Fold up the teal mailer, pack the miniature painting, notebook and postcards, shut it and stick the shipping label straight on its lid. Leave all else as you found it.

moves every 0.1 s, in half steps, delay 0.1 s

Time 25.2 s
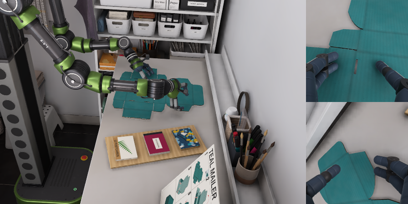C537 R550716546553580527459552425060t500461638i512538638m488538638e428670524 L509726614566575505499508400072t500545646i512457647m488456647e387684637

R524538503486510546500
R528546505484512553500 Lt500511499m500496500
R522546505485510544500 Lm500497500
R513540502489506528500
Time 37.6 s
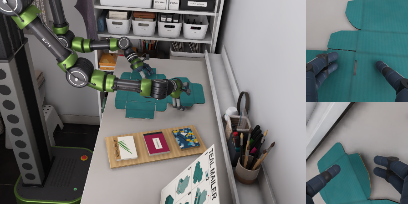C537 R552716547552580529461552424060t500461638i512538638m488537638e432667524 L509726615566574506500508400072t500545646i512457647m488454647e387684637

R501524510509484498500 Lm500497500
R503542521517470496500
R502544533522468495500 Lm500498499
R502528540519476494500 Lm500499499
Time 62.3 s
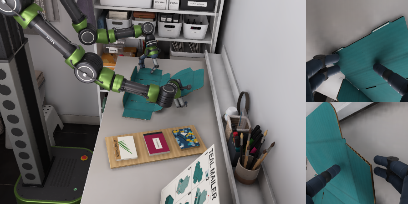C537 R549713553548570552509556417060t500461637i512538639m488538639e442658519 L504728640480597485570503429060t500538637i512461637m488462639e418676645

Lt500504502
hold
R501500504 Lt500504502
R500500506
hold
Lt500504502
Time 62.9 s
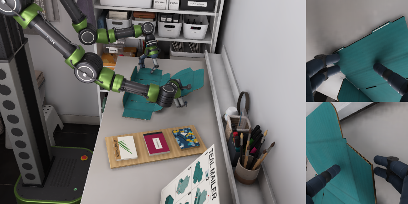C537 R549713553548571552509556417060t500461637i512538639m488538639e442658519 L504728640480597485570503429060t500539637i512461638m488462639e418676645

hold
hold
R488474523499502498500
R471448540497502497500 Li500504502
R447428545495500488500
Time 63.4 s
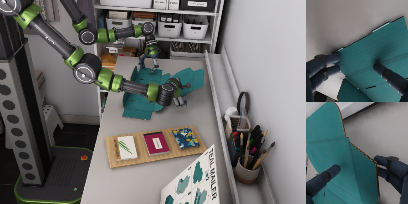C537 R548711555548571552508555417060t500461637i512538639m488538639e441659520 L504728640480597485570503429060t500538637i512461638m488462639e418676645

R431426533493496477500 Lt500505502
R417432523490492467500
R411440518486488459500
R403456519481486453500 Lt500505502i500504502
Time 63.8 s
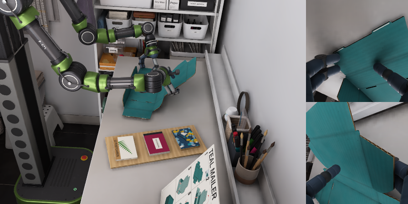C537 R536699560557566549518549415060t500461637i512538639m488539639e424672524 L504728640480597485570503429060t500539638i512462639m488462639e418676645

R398470519473484447500m500499499
R396488517459482440500
R401502513446476436500
R409520507430472431500m500498499
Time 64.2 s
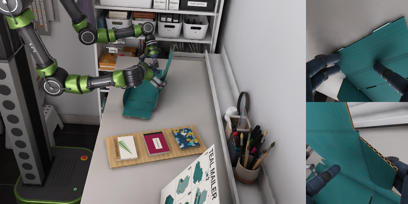C537 R519694562572553544538523410060t500461637i512538639m488539639e403681526 L504728640480597485570503429060t500539638i512462639m488462639e418676645

R416532500421466428500 Lt500505501
R428540493415460428500
R440542485413454429500
R450544482412450431500m500498500 Li500503502
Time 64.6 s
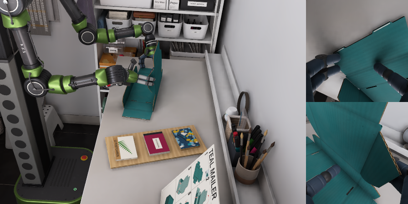C537 R505698562584538539553462424060t500461637i512539639m488538638e384684527 L504728641480597485570503429060t500539638i512462639m488462639e418676645

R456544479412446431500i500499499m500500501
R466542476413444432500i500498499
R474538475414442434500
R481536474413440438500i500497499 Li500502502
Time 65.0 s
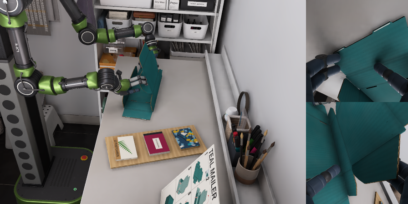C537 R497705558583525550542413474061t500461637i512540639m488538639e374684528 L504728641480597485570503429060t500540638i512463639m488462639e418676645

R483534477410442440500i500496499 Lt500504501
R487532479407444443500
R489530483402448447500
R490530488393458460500i500497500
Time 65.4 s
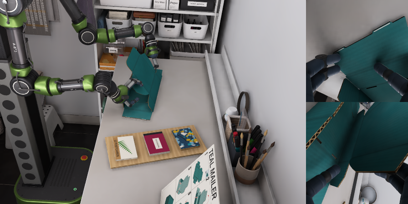C537 R494710554572528563506406534060t500461637i512539638m488538639e369684528 L504728641480597485570503429060t500540638i512462639m488462639e418676645

R492526494392474472500
R496514498422488482500 Li500501501
R500506503458496491500i500498501
R503504503
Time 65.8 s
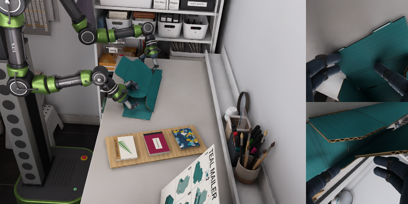C537 R492715552569549553483439578060t500461637i512538638m488538639e366683526 L504728641480597485570503429060t500539637i512462638m488462639e418676645

Li500501502
hold
hold
Ri500499500
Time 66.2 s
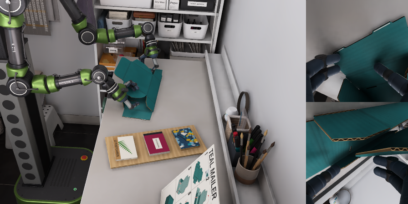C537 R492715551569551552483442580059t500461637i512537639m488538639e365683526 L504728640481597485570503429060t500539637i512462638m488462639e418676645

hold
Lt500503502
Ri500500501
Li500501502
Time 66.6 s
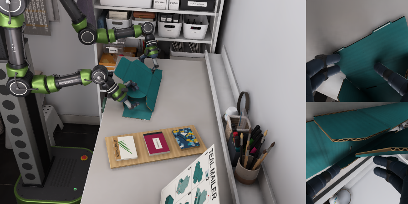C537 R492715552569551552483442580059t500461637i512537639m488538639e365683526 L504728640481597485570503429060t500539637i512462638m488462639e418676645

Li500501502
Ri500501500
hold
Lt500504501
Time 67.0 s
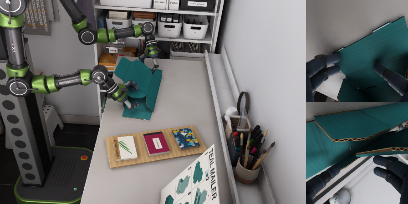C537 R492715551569551552483442580059t500461637i512537639m488538639e365683526 L504728640481597485570503429060t500539638i512462638m488462639e418676645

R510498505497498503500i500501500
R537482503482486510500
R569464501463474518500
R594456499454462526500i500502501
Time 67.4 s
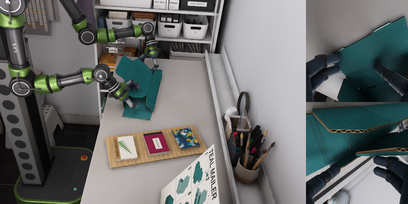C537 R494713552565555552481446582059t500461637i512537638m488538639e368684526 L504728640481597485570503429060t500539637i512462638m488462639e418676645

R604458496456456532500
R609472489470450539500
R608484479484448543500
R592492463499460535500 Li500500503
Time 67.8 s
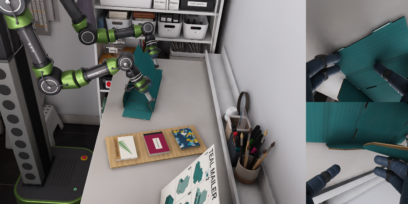C537 R511708550538577551467460586060t500461637i512539639m488538639e398682530 L504728640480597485570503429060t500539637i512462638m488462639e418676645

R575496449509476523500i500499499
R559502437513490512500
R551508425512498505500 Lt500504502
R546512416510500499500
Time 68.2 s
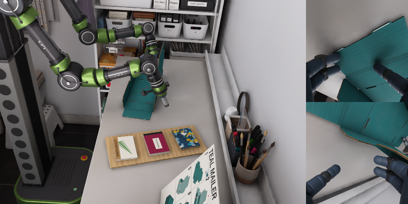C537 R524707541519579559461451578060t500461637i512538639m488538639e421673527 L504728640480597485570503429060t500539637i512462639m488462639e418676645

R542514414506500495500
R529510438503500495500
R515506469 Li500501502
Lt500505501
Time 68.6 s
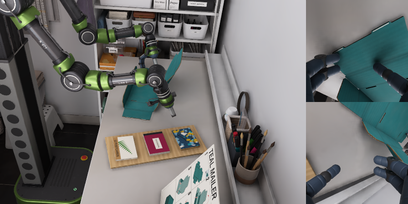C537 R530709528520576562460448576060t500461637i512538638m488538639e428669520 L504728640480597485570503429060t500538638i512461639m488462639e418676645

R501500502
Lt500506501
R497502508499498498500
R476516536491488492500
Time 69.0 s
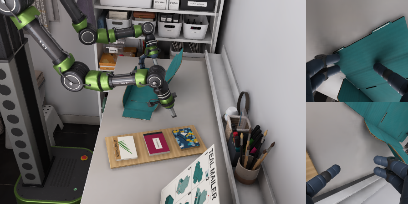C537 R530709528520576562460449576060t500461637i512538638m488538639e428669520 L504728640480597485570503429060t500539637i512462638m488462639e418676645

R452530570481478484500
R437542590475472480500 Lt500506502
R436548594477470480500
R445556586484474485500
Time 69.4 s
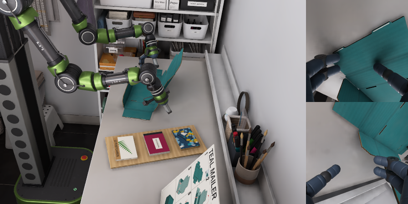C537 R523715538520580556446461575060t500461637i512538638m488538639e419675524 L504728640480597485570503429060t500539637i512462638m488462639e418676645

R451556576491482489500 Li500501502
R448534560487496498500
R439506552483510504500
R435484556477528509500
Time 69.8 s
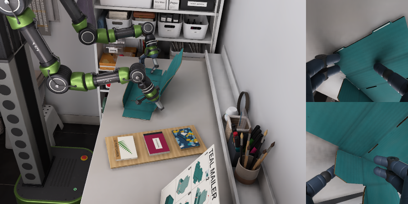C537 R513722550520584551438470573060t500461637i512538638m488538639e407679529 L504728640480597485570503429060t500539638i512462639m488462639e418676645

R438476569475546508500
R455484583479558500500
R477496593482560489500
R502512595487554485500
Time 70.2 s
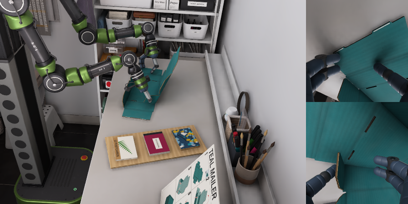C537 R503719562529590533461480590061t500460637i512538638m488538639e400681534 L504728640480597485570503429060t500539638i512462638m488462639e418676645

R525524591490544485500t500502500 Li500500502
R549534576494528490500
R560538562496514495500
R550528537
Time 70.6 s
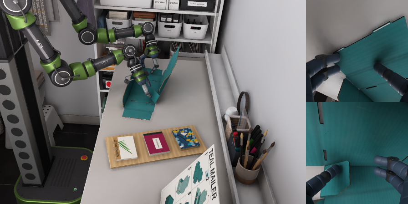C537 R508723576543589518483488598060t500461637i512538638m488538639e405679542 L504728641480597485570503429060t500539638i512462638m488462639e418676645

R527516519
Rt500501500
R499500498503498500500
R473492481516492497500
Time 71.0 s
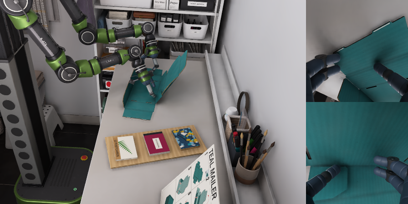C537 R513726580543589518484488598059t500462637i512538638m488538639e411676546 L504728641481597485570503429060t500539638i512462638m488462639e418676645

R449482459533486496500
R439474434560478496500
R448466421580476495500t500499500
R471448422574486497500 Li500499502
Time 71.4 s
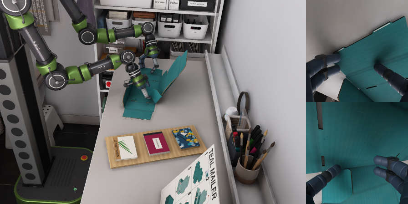C537 R504723573541581541475467591059t500462637i512538638m488538639e400681537 L504728641481597485570503429060t500539638i512462638m488462639e418676645

R491428437555500500500
R507412452532512507500
R511412464518516511500
R510436478506514510500
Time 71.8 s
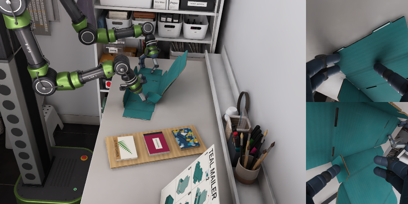C537 R502710562541564564475440576059t500461637i512538638m488538639e391683529 L504728641481597485570503429060t500539638i512462638m488462639e418676645

Lt500505501
R503492497500502503500
hold
Li500499503
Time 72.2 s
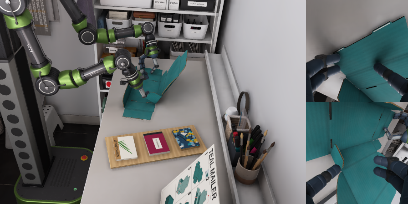C537 R503704560542565564481438576059t500461637i512538638m488538639e395683529 L504728641481597485570503429060t500539637i512462638m488462639e418676645

hold
hold
Lt500505502
R504504502
Li500498503
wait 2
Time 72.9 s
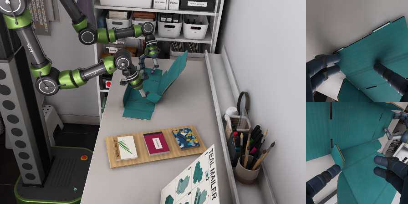C537 R503704560542565564481438576059t500461637i512538638m488538639e395682529 L504728640480597485570503429060t500539638i512462639m488462639e418676645

R511478491531532502500 L498504504
R518456482564564504500 L502482509497494503500t500510507i500494508m500496506
R521446469586588508500 L518468509483466504500t500518509i500488509m500492507
R516448463593594513500 L537458503468434506500t500517507i500486507m500493505
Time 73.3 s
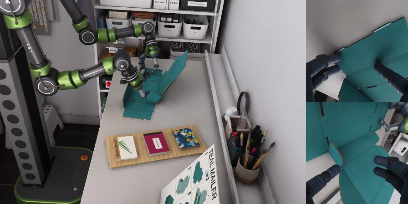C537 R505701558552555566493426567059t500461637i512538638m488538639e393683529 L504727641480597485571503429065t500543640i512462641m488461640e418676645

R505458454592594519500 L564458492456414506500t500505502i500489503m500492503
R498470449592594524500 L585464480453412506500t500497500i500497500
R492484444594592530500 L589480466454424505500t500494499i500501499
R488496442595590535500 L578494452460442505500
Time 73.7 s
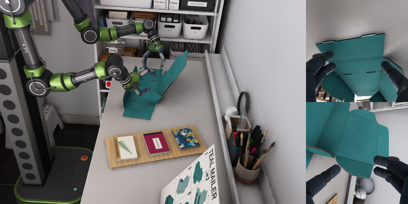C537 R508692551582529550526404513059t500461637i512538638m488538639e384684527 L514721640489589457594495466089t500555646i512447648m488451646e420675648

R479510442595586540500 L546510437467464504500i500501499
R469520445594584543500 L517518425471484503500
R455530454594580549500 L496520422469498503500
R445536463597578552500 L488514421461504504500m500501500
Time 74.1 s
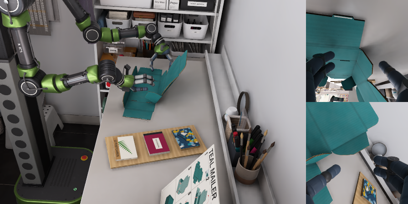C537 R506693541594530518535424445059t500461637i512538638m488538639e376684528 L525721630500577437600494493085t500552646i512449647m488450646e423674647

R435544479598574556500 L486510425459506504500t500496500i500502500m500504500
R430546494599570560500 L486510431462506501500t500499500i500501500m500501500
R425542511599564563500 L487516448474504491500t500497500i500503500m500503500
R421534525600560565500 L487520466489500481500t500501500i500501500m500499500
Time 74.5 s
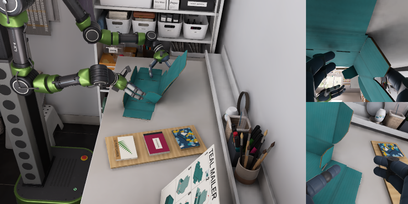C537 R496700536583555501515480403059t500461637i512538638m488538639e368684529 L523723616496561421599495491082t500550646i512450647m488452646e424674646

R417524542601556566500
R416520556602552568500 L491514492
R419520572604548569500
R426520576600542568500 Li500498501
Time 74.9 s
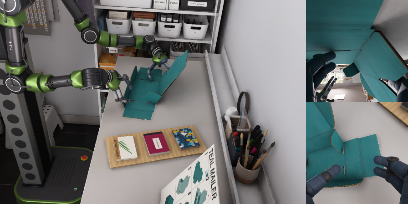C537 R481706542559579518477538410059t500461637i512538638m488538639e360682531 L521724613500557418599487491082t500550646i512452646m488451646e422675645

R449514557570528548500
R472508529536514524500 Li500498502
R491502508512504508500
R498500501
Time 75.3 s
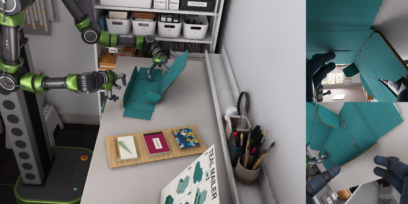C537 R471709553540580545446560441059t500461637i512538638m488538639e354681531 L522724612499557418599488491082t500550646i512451645m488451646e422675645

hold
Li500498502
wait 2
R499500496 Li500498502
R498498494
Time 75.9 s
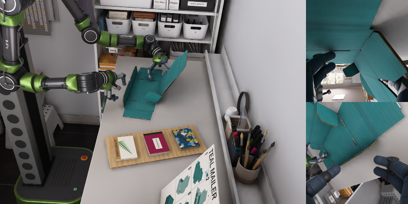C537 R470709554539580546446561442059t500461637i512538638m488538639e354681531 L522724613499557418599488491082t500550646i512451646m488451646e422675645

hold
hold
Li500497502
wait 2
R509530513
